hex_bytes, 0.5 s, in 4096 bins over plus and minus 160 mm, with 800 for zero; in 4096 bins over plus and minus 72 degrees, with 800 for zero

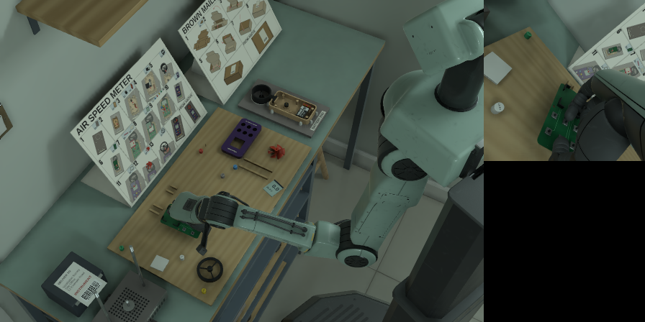R -156 1464 845, 10 97 22, -87 -2 50, 16, tips 22 31 129, 23 80 131, 8 53 82, -13 49 74. Base. Camera 2288, -1 81 59, 100 1 0

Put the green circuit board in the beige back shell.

26A7438F780E85B816FC78008008008008008008008077CA8008127BC800800800
